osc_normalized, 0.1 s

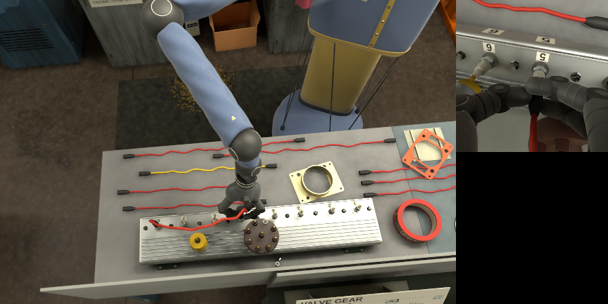R 897 -197 124, 34 1 -94, -46 88 -15, 0, tips 0 -12 158, 15 2 156, -15 20 160. Base. Camera 1197 -87 1350, -38 -17 -91, -35 94 -3

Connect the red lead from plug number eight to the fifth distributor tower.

[0.001, 0.002, 0.020, 0.000, 0.000, 0.000, 1.00, 0.000, 0.013, -0.011, 0.000, -0.013, -0.010, 0.000, -0.013, -0.010, 0.000, 0.000, 0.000]
